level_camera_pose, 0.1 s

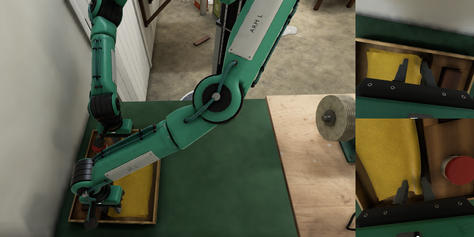R -260 698 319, -1 99 -14, -100 0 4, 30. L -265 700 88, 0 97 -24, -100 1 4, 30. Base. Camera 732, -6 86 51, 100 7 0
R435674330499599486400500504030 L434675272500597476400501504030 B500500500

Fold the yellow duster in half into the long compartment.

hold
